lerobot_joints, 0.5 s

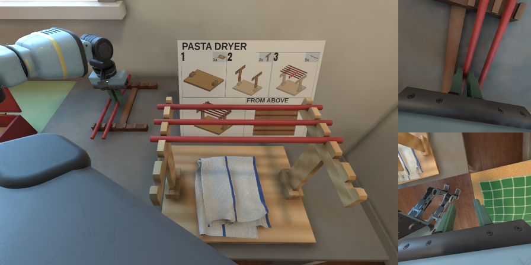R joints 132 76 -80 115 -67 102 14, 402 -353 282, -1 21 -98, 51 -84 -18, 40. L joints 107 68 -94 66 92 -76 28, 508 595 27, -1 0 -100, -51 86 1, 11. Torso joints 393. Base. Head 31 50. Camera 185 40 511, 55 33 -77, 52 -86 0
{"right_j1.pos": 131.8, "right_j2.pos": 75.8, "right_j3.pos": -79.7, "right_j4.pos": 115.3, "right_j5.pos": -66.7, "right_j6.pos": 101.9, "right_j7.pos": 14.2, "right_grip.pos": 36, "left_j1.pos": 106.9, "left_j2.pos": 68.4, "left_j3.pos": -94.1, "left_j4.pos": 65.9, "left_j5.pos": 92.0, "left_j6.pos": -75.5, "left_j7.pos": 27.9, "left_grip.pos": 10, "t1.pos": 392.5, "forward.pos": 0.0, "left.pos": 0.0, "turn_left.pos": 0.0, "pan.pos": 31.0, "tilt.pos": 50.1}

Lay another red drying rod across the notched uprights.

{"right_j1.pos": 131.8, "right_j2.pos": 75.8, "right_j3.pos": -79.7, "right_j4.pos": 115.3, "right_j5.pos": -66.7, "right_j6.pos": 101.9, "right_j7.pos": 14.1, "right_grip.pos": 36, "left_j1.pos": 114.5, "left_j2.pos": 74.6, "left_j3.pos": -89.2, "left_j4.pos": 82.2, "left_j5.pos": 89.8, "left_j6.pos": -87.8, "left_j7.pos": 33.5, "left_grip.pos": 0, "t1.pos": 392.5, "forward.pos": 0.1, "left.pos": -0.1, "turn_left.pos": 0.0, "pan.pos": 31.0, "tilt.pos": 50.1}
